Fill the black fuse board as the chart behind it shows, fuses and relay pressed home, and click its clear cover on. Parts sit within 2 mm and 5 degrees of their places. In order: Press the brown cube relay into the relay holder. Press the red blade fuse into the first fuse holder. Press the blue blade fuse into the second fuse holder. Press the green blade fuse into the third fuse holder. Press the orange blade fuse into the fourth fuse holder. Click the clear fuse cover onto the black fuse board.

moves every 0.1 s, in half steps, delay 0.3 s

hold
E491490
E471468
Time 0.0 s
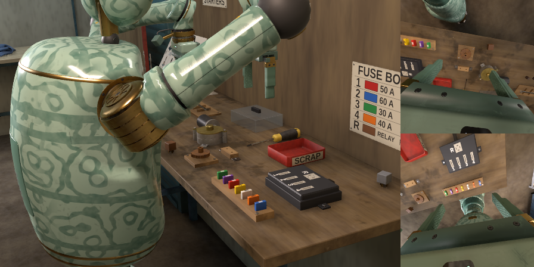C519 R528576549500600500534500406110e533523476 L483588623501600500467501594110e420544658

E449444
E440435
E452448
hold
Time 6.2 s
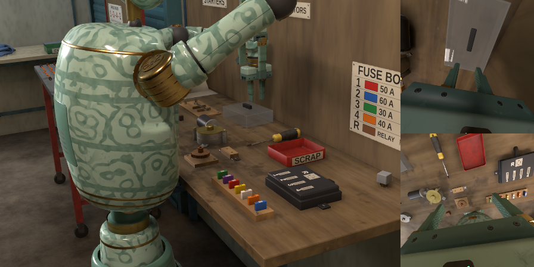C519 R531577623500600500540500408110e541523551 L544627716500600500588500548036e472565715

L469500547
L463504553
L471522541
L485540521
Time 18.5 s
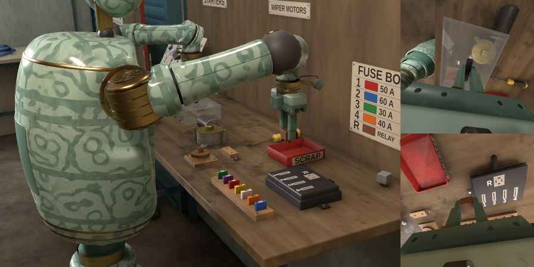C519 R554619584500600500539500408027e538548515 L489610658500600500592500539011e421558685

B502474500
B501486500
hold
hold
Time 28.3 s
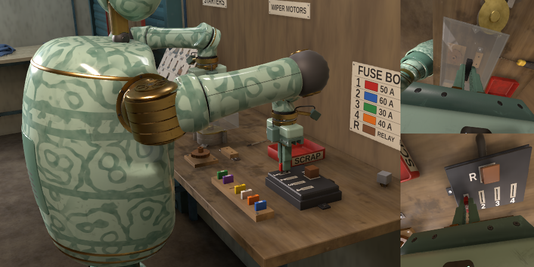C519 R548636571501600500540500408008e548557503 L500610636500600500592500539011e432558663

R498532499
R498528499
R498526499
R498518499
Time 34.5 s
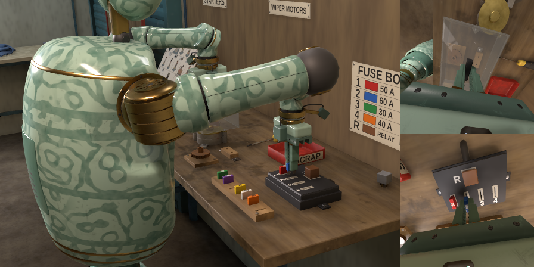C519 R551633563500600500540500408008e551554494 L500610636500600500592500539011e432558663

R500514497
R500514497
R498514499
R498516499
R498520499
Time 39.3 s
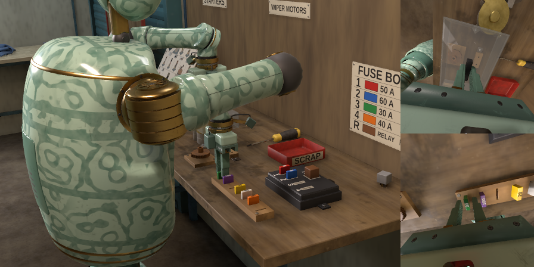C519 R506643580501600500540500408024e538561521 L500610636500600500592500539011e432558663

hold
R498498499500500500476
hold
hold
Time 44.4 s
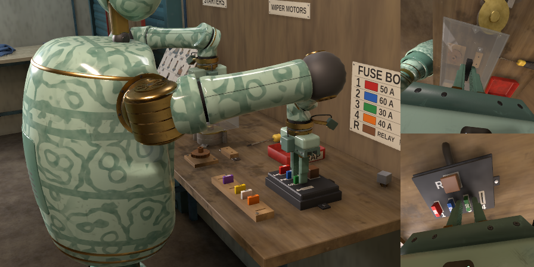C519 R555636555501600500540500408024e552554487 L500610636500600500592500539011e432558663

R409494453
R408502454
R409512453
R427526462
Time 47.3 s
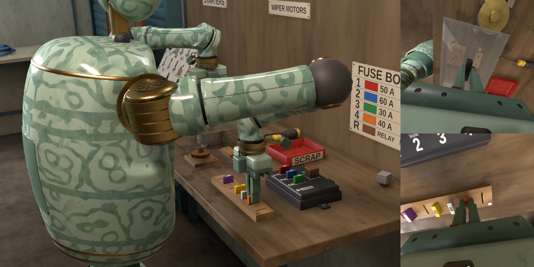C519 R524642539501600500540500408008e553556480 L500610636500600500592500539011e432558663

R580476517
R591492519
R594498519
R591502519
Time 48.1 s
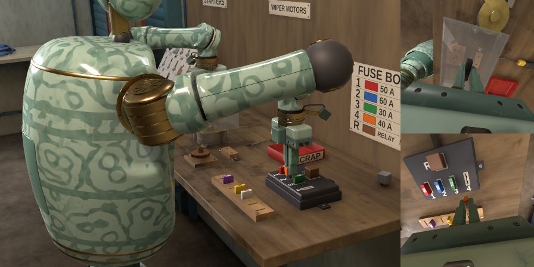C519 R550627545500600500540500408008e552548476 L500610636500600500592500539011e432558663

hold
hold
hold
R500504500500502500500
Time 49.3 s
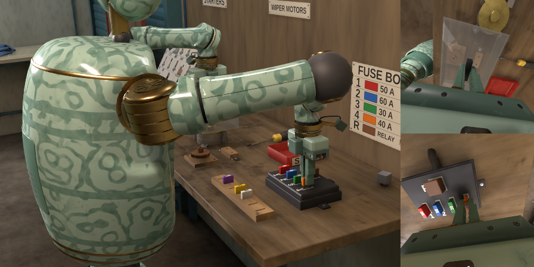C519 R558636547501600500539500408008e553554479 L500610636500600500592500539011e432558663

R498532499
R498530499
hold
R498518499
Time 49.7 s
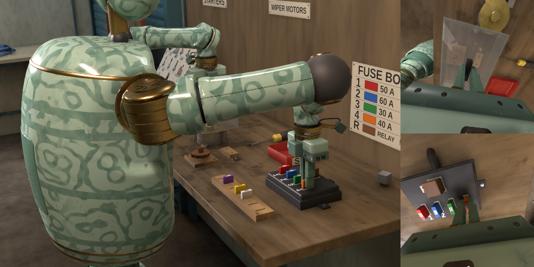C519 R558638547502600500539500408008e553555479 L499610636500600500592500539011e432558663

R498508499
R498500499
R498496499
R498494499
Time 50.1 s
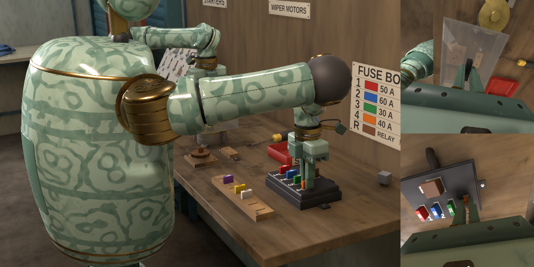C519 R558638547501600500539500408008e553555480 L499610636500600500592500539011e432558663

hold
hold
R498494499499500502516
hold
hold
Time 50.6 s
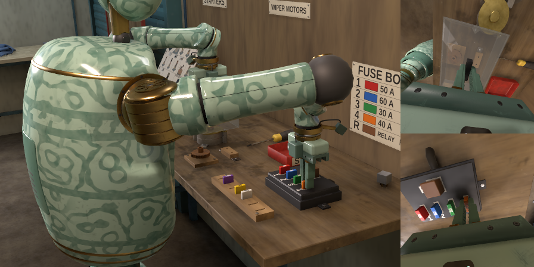C519 R558638547501600500540500408008e553555479 L500610636500600500592500539011e432558663

hold
R500486500 L507500488
R498460499 L523500470
R498442480500502500500 L539498447
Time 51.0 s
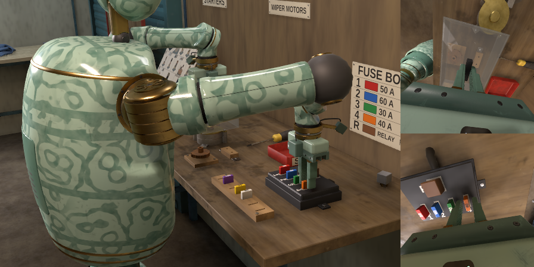C519 R558637546501600500540500408024e553555479 L500610636500600500592500539011e432558663

R497440451500506500500 L556500427
R493450424502508501500 L564500415
R490468406502510501500 L565500413
R490480397500510500500 L565500413
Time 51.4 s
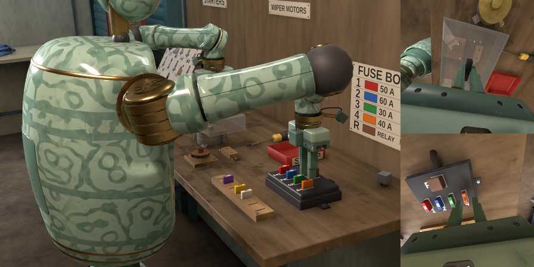C519 R558628544501600500538499408024e553550477 L506611628500600500592500539011e440556662

R489484394499510502500 L565500413
R489482394499510502500 L566500412
R489482394499512502500 L568500413
R489482394499512502500 L566500412
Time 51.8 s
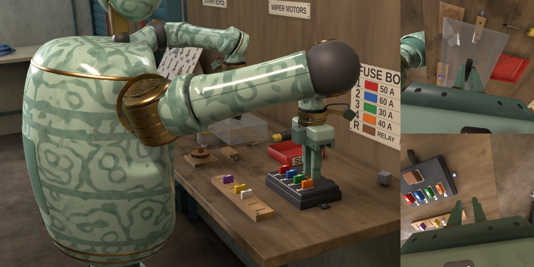C519 R557621523501600501532501405024e549545457 L521611609500600500592500539011e461553656

R491484396497510500500 L565500413500498497500
R492486410497508500500e448526419 L566498415
R493490431499508502500e455528436 L566498415
R495494456e471522463 L568500413
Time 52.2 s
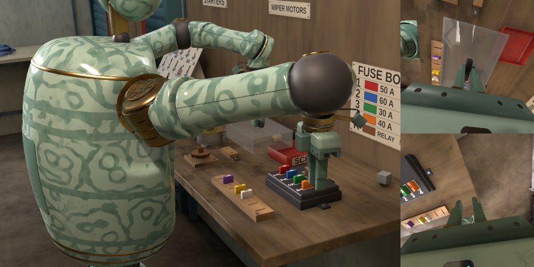C519 R555618501500600501524501403024e540545434 L535612590499600500592500539011e481552642

R498498480e487506484 L568500413
Re498498499 L559510427
L542530447
R499498502 L524544468
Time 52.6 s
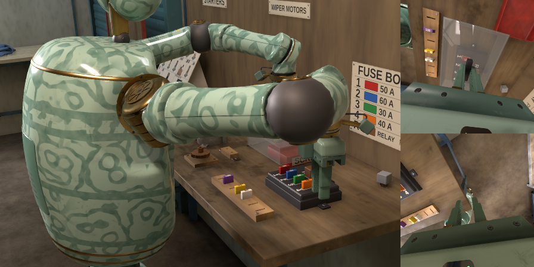C519 R554616488500600501519501402024e530551420 L550612571500600500592500540011e496552624

L510548488
L501538498
L499518502
hold
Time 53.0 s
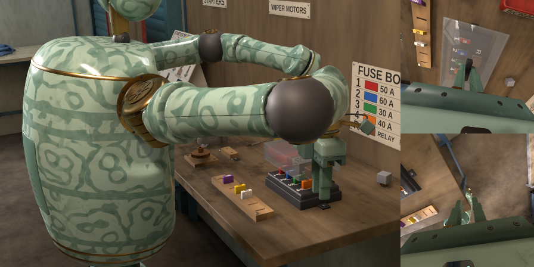C519 R554616488500600500520500402024e530551419 L558620561500600500592500539011e503558609

L499498502
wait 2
L503510497
L504520493499500502500
L502524494
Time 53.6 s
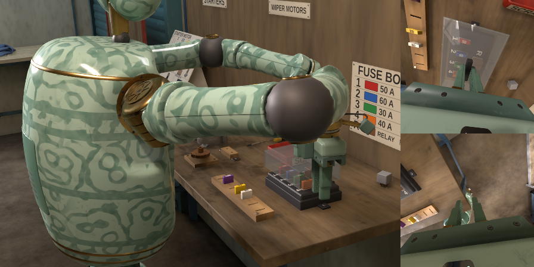C519 R554616488500600500520500402024e530551420 L558624561501600500592499539011e503561609

L501520498
L497518500
L497518500
L500518500
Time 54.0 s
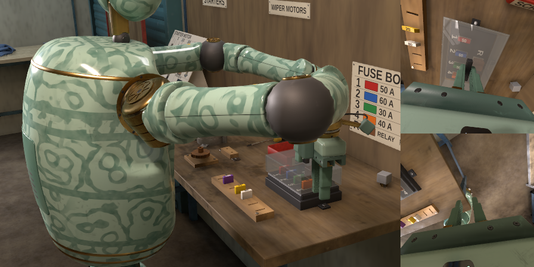C519 R554616488500600500520500402024e530551420 L559627560500600500592500539011e504564607

L500518500
L499522502
L499528502
L499528502
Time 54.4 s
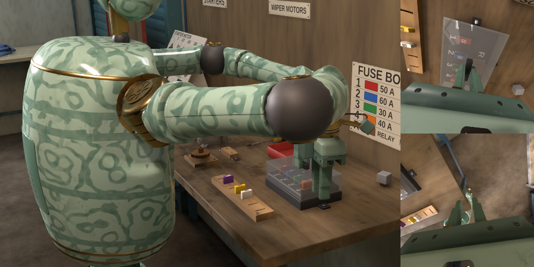C519 R554616488500600500520500402024e530550420 L559631560500600500592500539011e504566607

hold
L499518502
L499508502
L499500502
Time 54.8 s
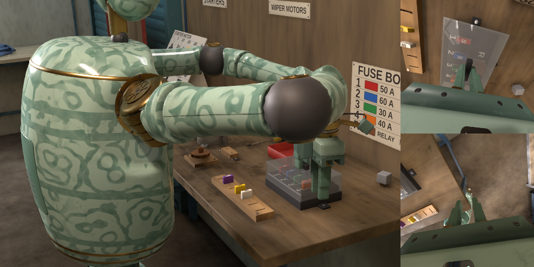C519 R553616488500600500520500402024e530550420 L559631560501600500592499539011e504567607

L500496500
L500494500
hold
hold
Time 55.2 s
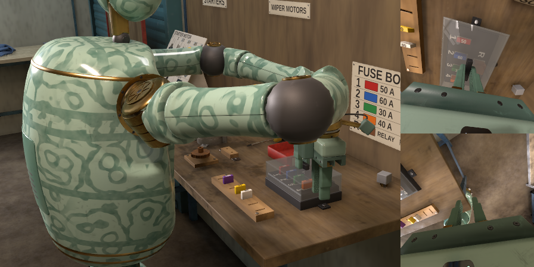C519 R554616488500600500520500402024e530551420 L559631560501600500592500539011e504566607

L499496502500500500525
hold
L498496499
L498498499
L500484500
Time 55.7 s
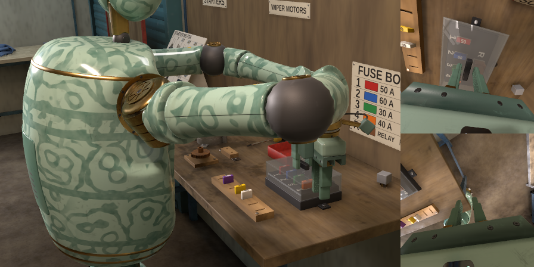C519 R554616488500600500520500402024e530551420 L559631560501600500592499539036e504566607

L499458502
L487436510
L467424524e482440540
L445430540
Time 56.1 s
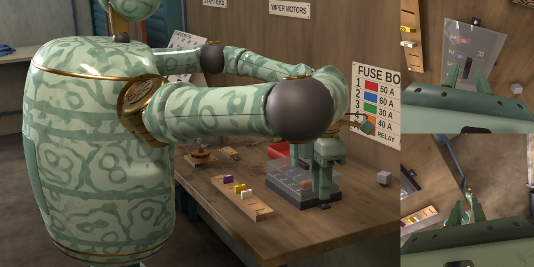C519 R554616488500600500520500402024e530551420 L559628560500600500592500539036e504565607

L427448553
L419464560
L416468563
L425470555
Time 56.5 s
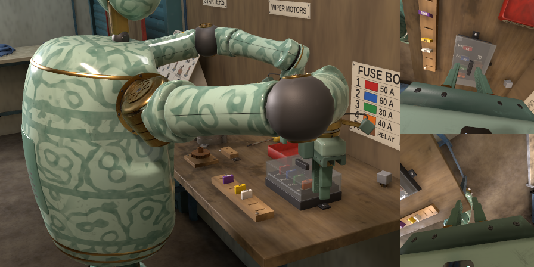C519 R554616488500600500520500402024e530550420 L550613566501600500592499539036e500554616

L441476542
L463486526
L484496513
hold
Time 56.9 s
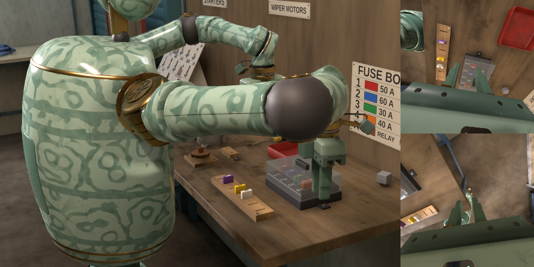C519 R554616488500600500520500402024e530550420 L534607578501600500592499539036e488547633

hold
hold
hold
hold
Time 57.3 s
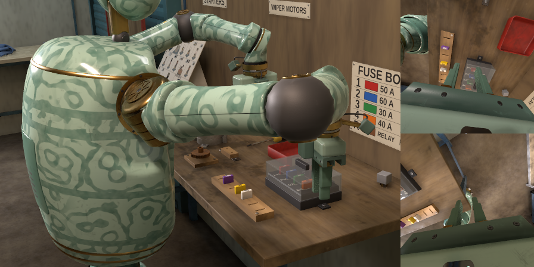C519 R554616488500600500519500402024e530550420 L531606581501600500592500539036e484546637

hold
hold
hold
hold
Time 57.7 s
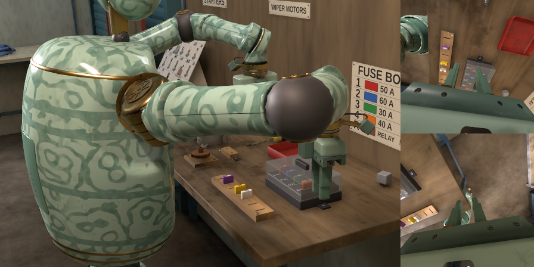C519 R554616488500600500520500402024e530550420 L531606581500600500592500539036e485546637

hold
hold
hold
hold
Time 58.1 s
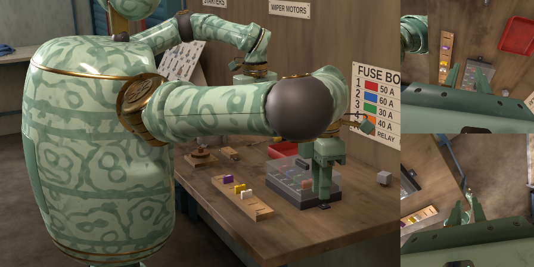C519 R554616488500600500520500402024e530550420 L531606581500600500592500539036e485546637

done
